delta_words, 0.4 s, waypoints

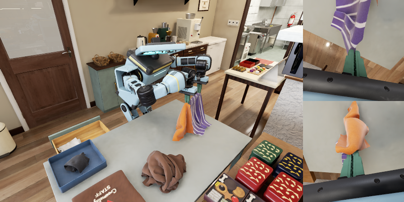R 246 592 968, 7 100 -4, -81 8 58, 2. L 368 593 1137, 6 100 -5, -80 8 59, 2. Base. Camera 1649, 0 51 86, 100 0 0

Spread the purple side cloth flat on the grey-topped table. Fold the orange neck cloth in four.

R left 6 up 45 away 4 tipnear 1 tipright 1 close 1 L left 6 up 45 away 5 tipnear 1 tipright 2 close 1 B500500500
